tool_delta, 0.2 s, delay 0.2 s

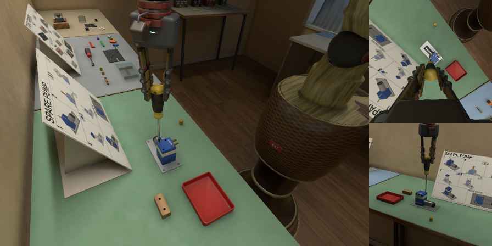R -52 272 429, 0 100 -1, 98 0 -20, 31. Camera 533, 4 66 75, 100 -6 0

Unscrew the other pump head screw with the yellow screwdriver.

R501500502499500427469
